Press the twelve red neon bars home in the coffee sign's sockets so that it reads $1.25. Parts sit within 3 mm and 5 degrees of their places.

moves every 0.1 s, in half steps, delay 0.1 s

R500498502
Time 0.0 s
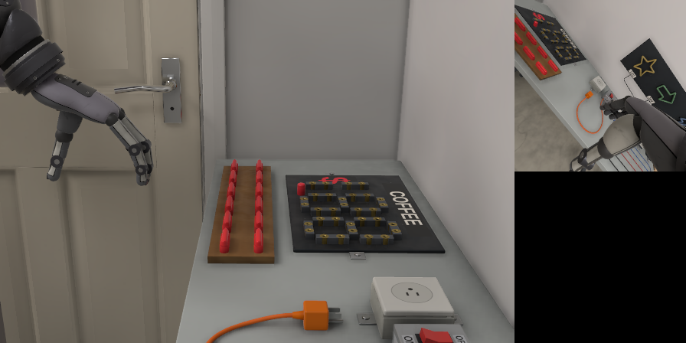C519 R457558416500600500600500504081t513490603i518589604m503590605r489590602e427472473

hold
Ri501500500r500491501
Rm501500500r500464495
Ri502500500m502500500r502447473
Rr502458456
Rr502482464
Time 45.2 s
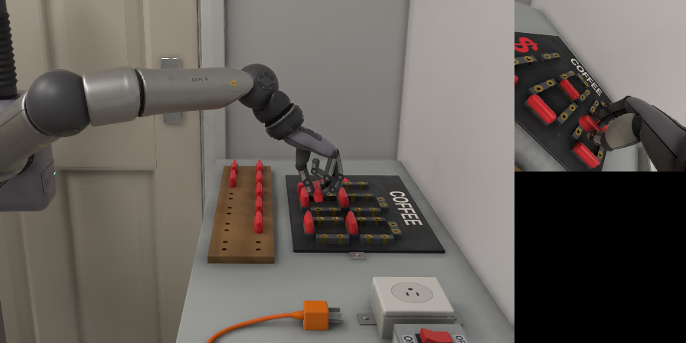C519 R525593495503600500600497498009t512529604i520550606m505551605r492536546e433549461

hold
hold
hold
B504499500
B515495500
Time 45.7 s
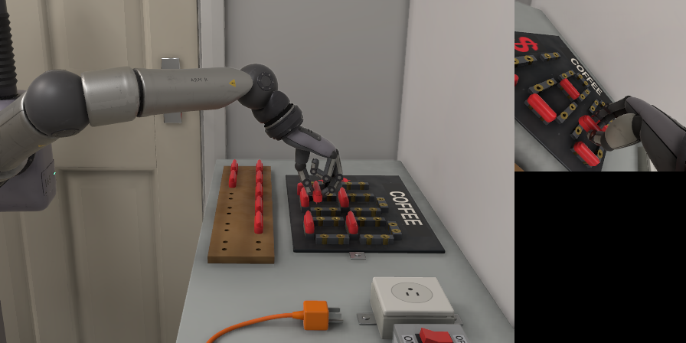C519 R525593495503600500600497498009t512529604i520550606m505551605r492536546e433549461

B530490500
R508504499 B543486500
Ri497489496 B550484500
B551484500
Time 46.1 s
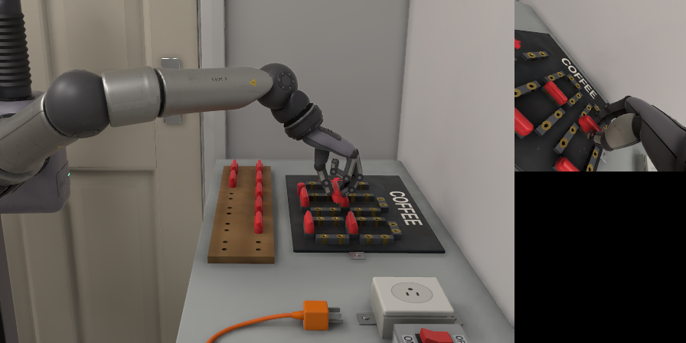C519 R536592492503600500600497498009t512529604i520550606m505551605r492536546e445549458

B544486500
R496494504500500500500 B532490500
B517495500
R491492505
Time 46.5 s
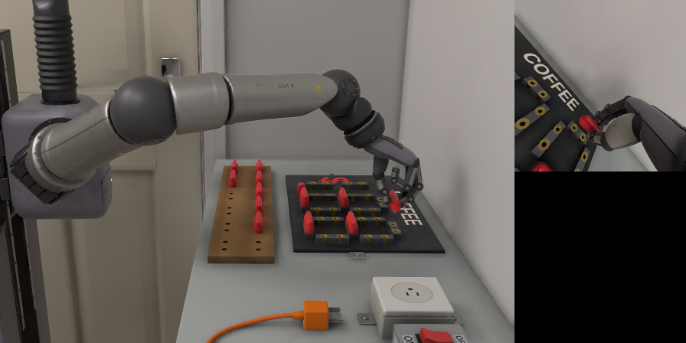C519 R557593486502600500600498498009t512529604i519551606m505551605r492536546e464549453

hold
hold
hold
hold
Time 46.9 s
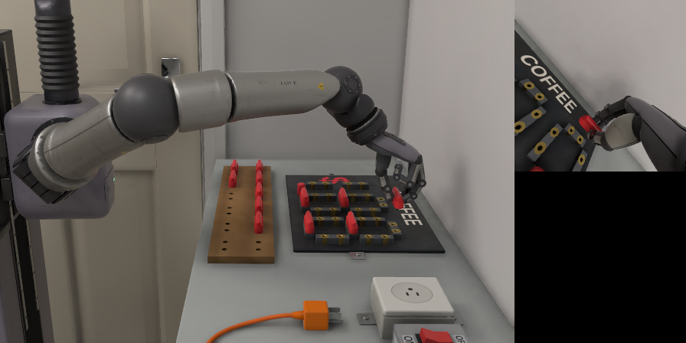C519 R557592486503600500600497498009t512529604i519551606m505551605r492536546e465549452

hold
hold
R496508502
R494522501502498498500
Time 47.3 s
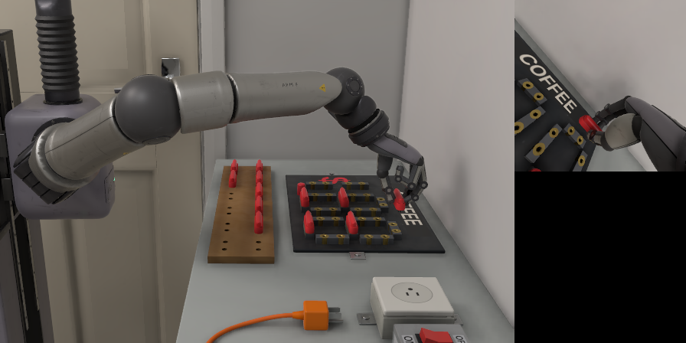C519 R557593486503600500600497498009t512529604i519551606m505551605r492536546e465549453

R494532501
R494534501t501518493
R496530502
R498524502
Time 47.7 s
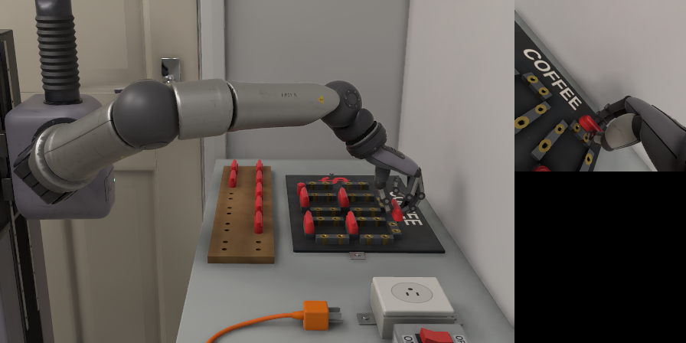C519 R556598486503600501600497499009t512529604i519551606m505551605r492536546e465550451

R500524502
R500526502
R500520502
hold
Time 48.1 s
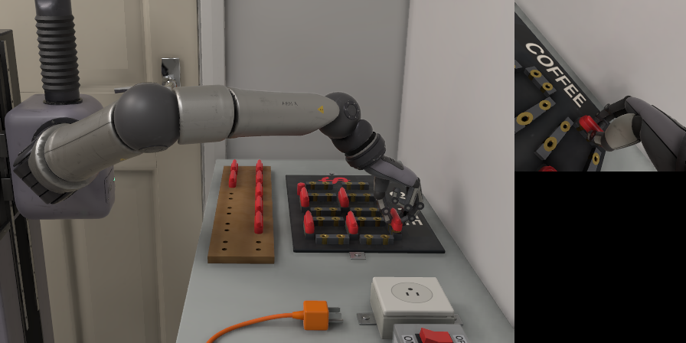C519 R556602486504600501600496499009t512529604i519550605m505551605r492536546e465551451

hold
hold
hold
R500512502t503527488i498485494m500488494
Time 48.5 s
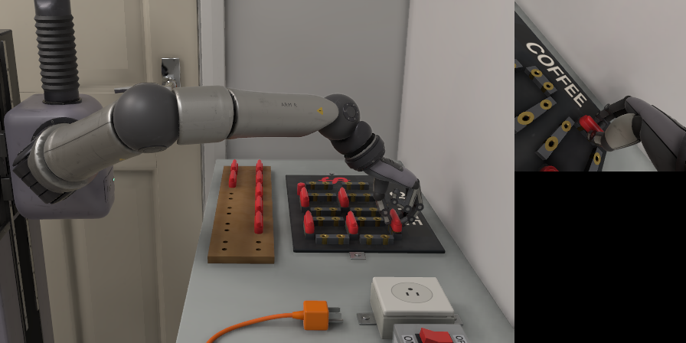C519 R556602486504600501600496499009t512529604i519550605m505551605r492536546e465552451

R500514502t504529486i498483493m500486493
R500524500
R502530500t504529485
R502528500
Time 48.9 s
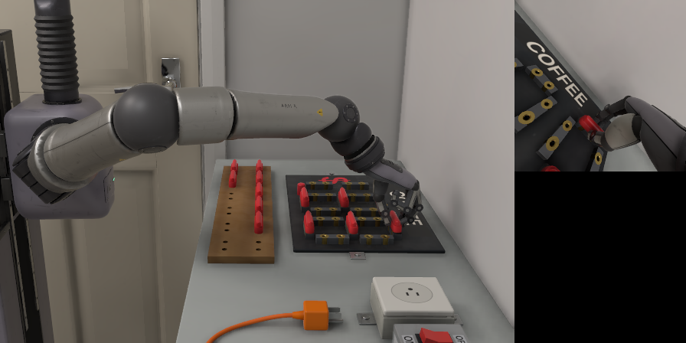C519 R556603486504600501600496499008t512530604i518550605m507550604r492536546e465552451

R500522502
R500508502
R498496502
R498494502
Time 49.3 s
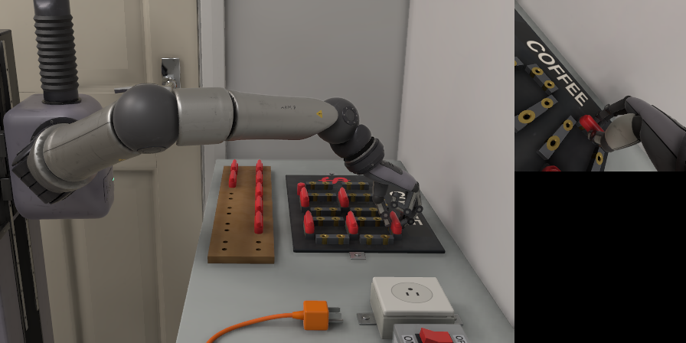C519 R556603486504600501600496499008t512530604i518550605m507550604r492536546e465552451

R498494502
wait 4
R498496502t502516495i500491497m498493497
R498498502t500501500i500499500m500499500
R498496502t500499500i499501500m500501500
R498492502t500498500i499503500m501503500
